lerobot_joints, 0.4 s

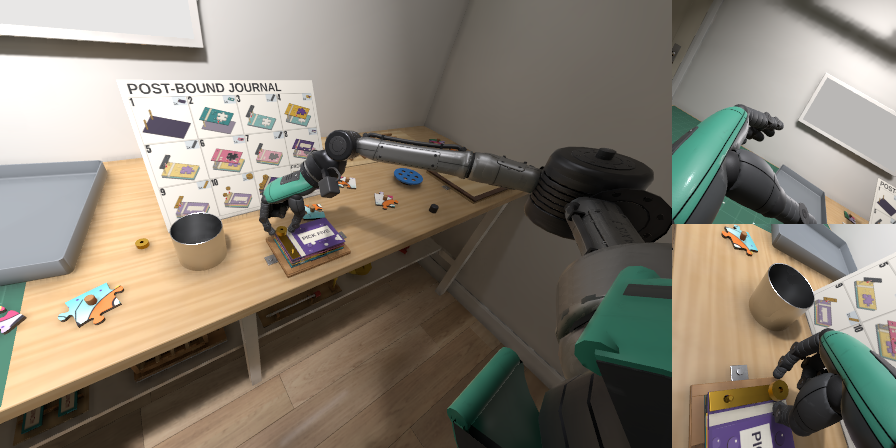R joints 108 69 -102 100 107 -49 -28, 553 -250 56, -2 0 -100, 61 79 -1, 12, tips 8 28 124, 23 65 125, 7 45 69, -10 42 62, -21 40 56. L joints -10 12 70 140 104 -57 26, 364 393 286, 69 -71 -14, -69 -60 -41, 96, tips 15 12 123, 21 -106 124, 4 -106 125, -13 -107 122, -28 -104 102. Torso joints 152. Base. Head -37 29. Camera 181 -54 439, 56 -52 -64, -58 -80 15
{"right_j1.pos": 107.8, "right_j2.pos": 69.2, "right_j3.pos": -101.7, "right_j4.pos": 100.3, "right_j5.pos": 107.2, "right_j6.pos": -48.5, "right_j7.pos": -28.5, "right_grip.pos": 12, "right_thumb_x.pos": 7.6, "right_thumb_y.pos": 28.1, "right_thumb_z.pos": 123.6, "right_index_x.pos": 23.0, "right_index_y.pos": 65.5, "right_index_z.pos": 125.3, "right_middle_x.pos": 6.6, "right_middle_y.pos": 44.6, "right_middle_z.pos": 69.3, "right_ring_x.pos": -9.8, "right_ring_y.pos": 42.0, "right_ring_z.pos": 61.9, "right_little_x.pos": -21.1, "right_little_y.pos": 40.4, "right_little_z.pos": 55.6, "left_j1.pos": -10.0, "left_j2.pos": 12.1, "left_j3.pos": 70.1, "left_j4.pos": 140.4, "left_j5.pos": 103.9, "left_j6.pos": -56.6, "left_j7.pos": 25.9, "left_grip.pos": 100, "left_thumb_x.pos": 15.0, "left_thumb_y.pos": 12.0, "left_thumb_z.pos": 123.1, "left_index_x.pos": 21.1, "left_index_y.pos": -105.6, "left_index_z.pos": 124.2, "left_middle_x.pos": 4.0, "left_middle_y.pos": -106.2, "left_middle_z.pos": 125.3, "left_ring_x.pos": -12.6, "left_ring_y.pos": -106.9, "left_ring_z.pos": 121.5, "left_little_x.pos": -28.1, "left_little_y.pos": -104.4, "left_little_z.pos": 102.2, "t1.pos": 152.5, "forward.pos": 0.0, "left.pos": 0.0, "turn_left.pos": 0.0, "pan.pos": -36.7, "tilt.pos": 29.1}

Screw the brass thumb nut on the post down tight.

{"right_j1.pos": 107.8, "right_j2.pos": 69.2, "right_j3.pos": -101.7, "right_j4.pos": 100.3, "right_j5.pos": 107.2, "right_j6.pos": -48.5, "right_j7.pos": -28.5, "right_grip.pos": 0, "right_thumb_x.pos": 9.6, "right_thumb_y.pos": 45.5, "right_thumb_z.pos": 122.3, "right_index_x.pos": 23.6, "right_index_y.pos": 47.9, "right_index_z.pos": 121.7, "right_middle_x.pos": 6.6, "right_middle_y.pos": 44.5, "right_middle_z.pos": 68.5, "right_ring_x.pos": -9.8, "right_ring_y.pos": 41.9, "right_ring_z.pos": 61.6, "right_little_x.pos": -21.1, "right_little_y.pos": 40.5, "right_little_z.pos": 55.1, "left_j1.pos": -10.0, "left_j2.pos": 12.1, "left_j3.pos": 70.1, "left_j4.pos": 140.4, "left_j5.pos": 103.9, "left_j6.pos": -56.6, "left_j7.pos": 25.9, "left_grip.pos": 100, "left_thumb_x.pos": 15.0, "left_thumb_y.pos": 11.9, "left_thumb_z.pos": 123.1, "left_index_x.pos": 21.1, "left_index_y.pos": -105.6, "left_index_z.pos": 124.2, "left_middle_x.pos": 4.0, "left_middle_y.pos": -106.2, "left_middle_z.pos": 125.3, "left_ring_x.pos": -12.6, "left_ring_y.pos": -106.9, "left_ring_z.pos": 121.5, "left_little_x.pos": -28.1, "left_little_y.pos": -104.4, "left_little_z.pos": 102.2, "t1.pos": 152.5, "forward.pos": 0.0, "left.pos": 0.1, "turn_left.pos": 0.0, "pan.pos": -36.6, "tilt.pos": 29.1}
